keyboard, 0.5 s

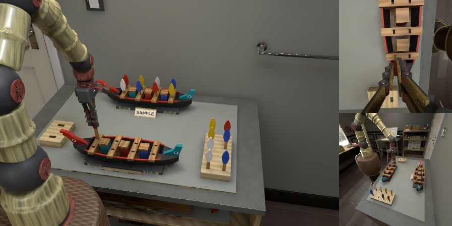R -324 777 1006, 0 100 -1, -18 -1 -98, 6. Base. Camera 966, -1 59 81, 100 1 0

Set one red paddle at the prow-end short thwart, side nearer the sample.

> f12 x5
